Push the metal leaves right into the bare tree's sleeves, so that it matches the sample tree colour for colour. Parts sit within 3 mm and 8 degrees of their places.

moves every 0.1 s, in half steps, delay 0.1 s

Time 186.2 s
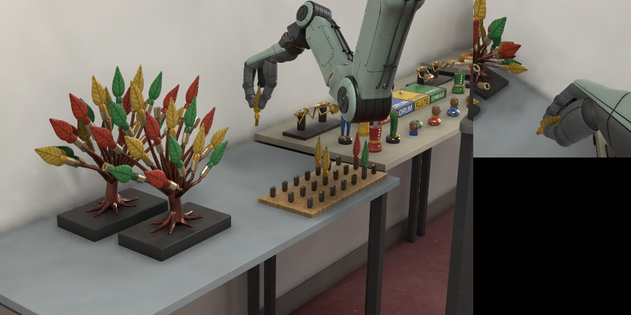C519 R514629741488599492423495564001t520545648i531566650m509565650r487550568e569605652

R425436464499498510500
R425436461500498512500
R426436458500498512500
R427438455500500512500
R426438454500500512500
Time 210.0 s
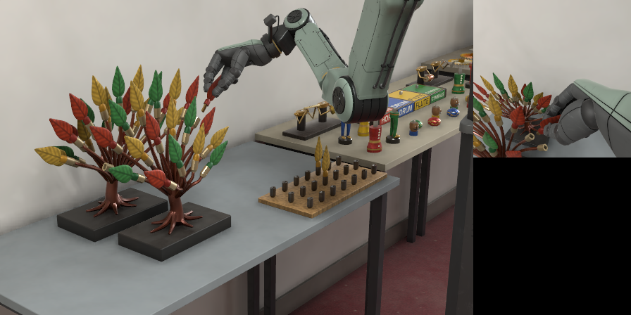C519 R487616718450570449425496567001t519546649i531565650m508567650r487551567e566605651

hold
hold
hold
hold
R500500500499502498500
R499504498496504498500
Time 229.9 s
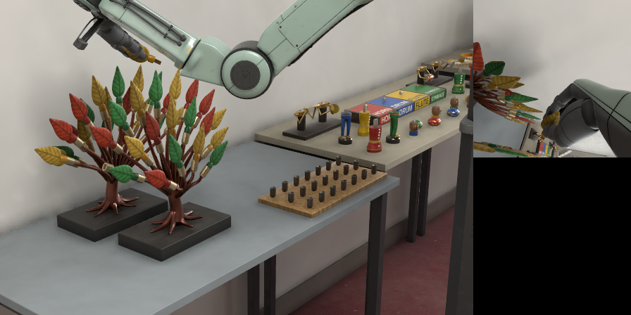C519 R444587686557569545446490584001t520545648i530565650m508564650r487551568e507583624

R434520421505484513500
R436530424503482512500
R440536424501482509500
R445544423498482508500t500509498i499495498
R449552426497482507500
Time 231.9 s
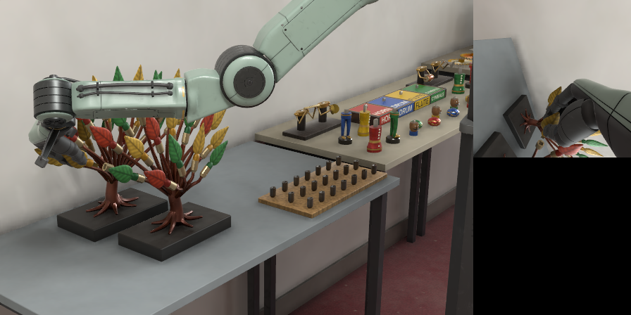C519 R418631636541571557421497561001t519545649i530565650m508564650r487551568e504581601

R503500501
R505500501499498498500
R510502501
R511502503
R511502503499498498500
R509502507
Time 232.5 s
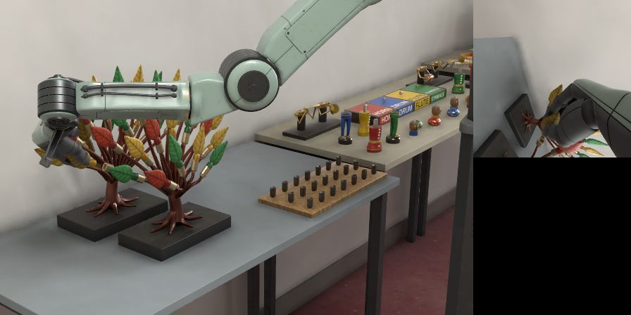C519 R419632636541571557420498560001t519545649i530565650m508564650r487551568e507583601

R509506507
R507506508
R507506508
R507506508
R506504506
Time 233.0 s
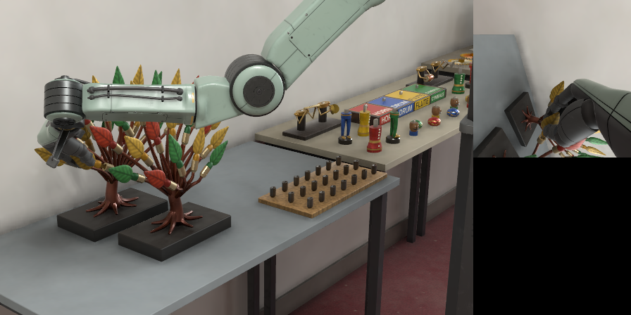C519 R422633638541571557420499559001t519545649i530565650m508564650r487551568e509585603

R506504506
R507506508
R507506508
R505504509
R505504509
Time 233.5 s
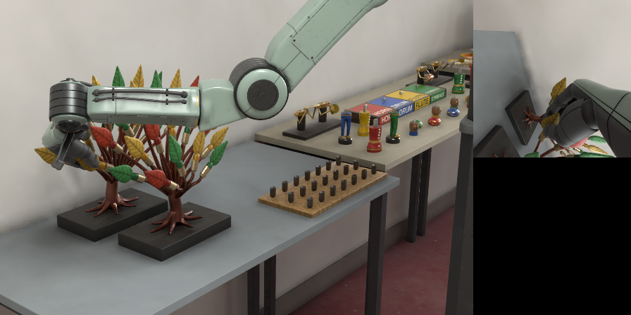C519 R423634640541571557420499559001t519544649i530565650m508564650r487551568e511587603

R506504506
hold
hold
Rt501508497i499496498
R503502501t500504499i500498499m500498499
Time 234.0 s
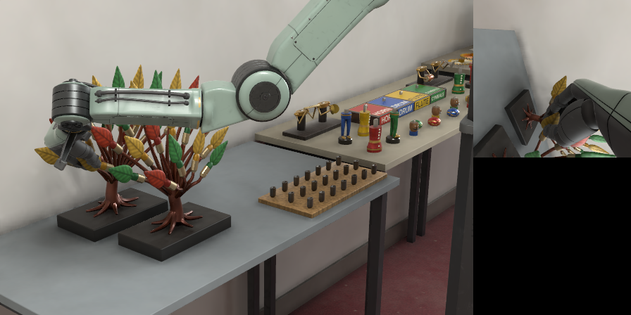C519 R424635641541571557420499559001t519545649i530565650m508564650r487551568e512588604

Rt500499500i500500501m500501500
Ri500501500
Rt500499500m500501500
Rt500499500i500501499m500501500
Rt500498500i500502500m500502500
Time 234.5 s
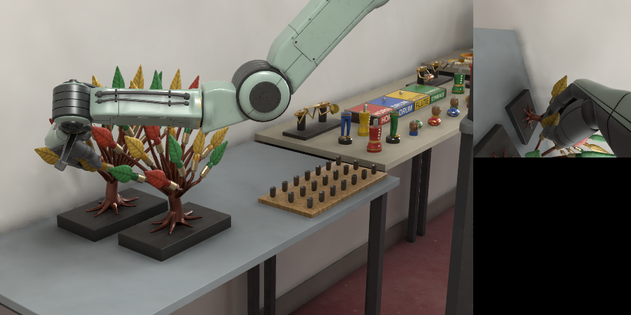C519 R424635641541571557420499559004t519543649i531566650m508566650r487551568e512588604

R497496495t500498500i500502500
R485486483t500495500i500506500m500506500r500499502
R473474467t500492500i500509500m500510500r500499506
R466462455500496504500t500490500i500511501m500512500r500497508
R474454448500492507500t500490500i500511501m500511500r500498508
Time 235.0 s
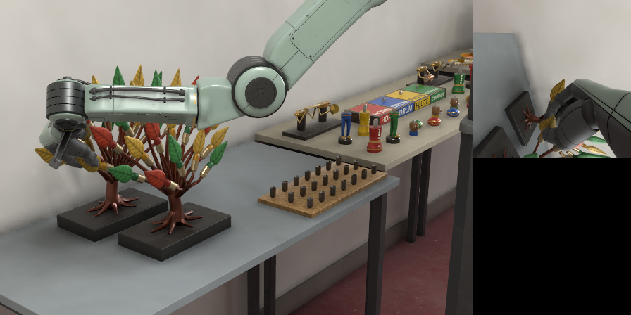C519 R421632637541571557420499560017t519537649i531573650m508573650r487550570e509585602

R504448444500494504500t500489500i500511500m500511500r500499505
R538446442t500491500i500509500m500509500r500500503
R565454452501504497500t500495500r500500502
R573466466501508495500
R558478477500506493500
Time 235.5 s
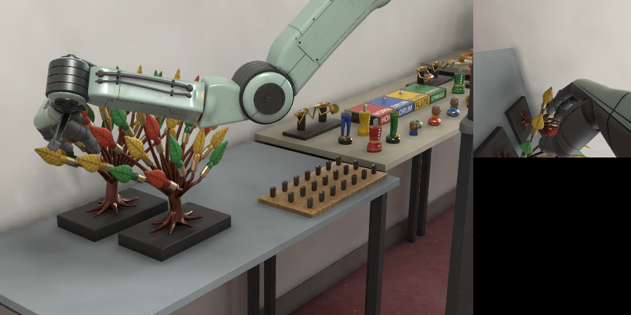C519 R426619622537572559418496557047t519523649i531589650m508589650r487548579e513588596

R537486485
R518494494500504496500
R504498500
hold
hold
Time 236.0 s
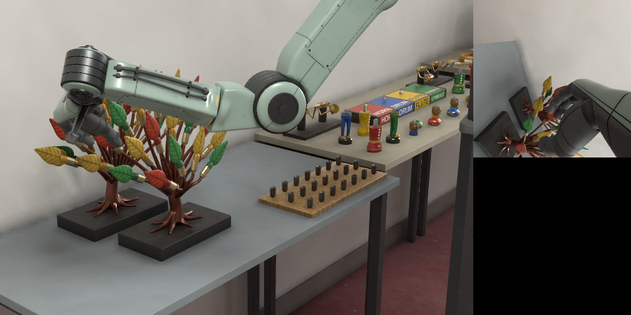C519 R435615619542570557420499560048t519523649i531589650m508589650r487548580e517591594

hold
hold
hold
hold
hold
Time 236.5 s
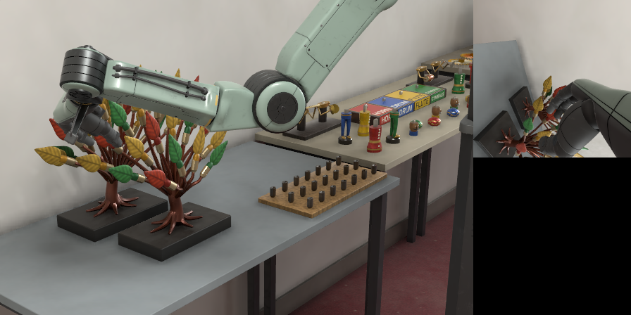C519 R435615619542570557420499560048t519523649i531589650m508589650r487548580e517591594

hold
hold
hold
hold
hold
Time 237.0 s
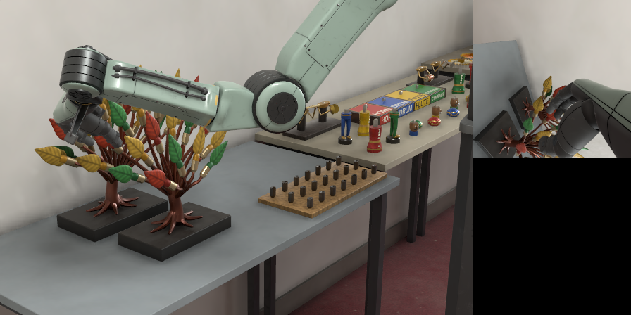C519 R435615619542570557420499560048t519523649i531589650m508589650r487548580e517591594

done
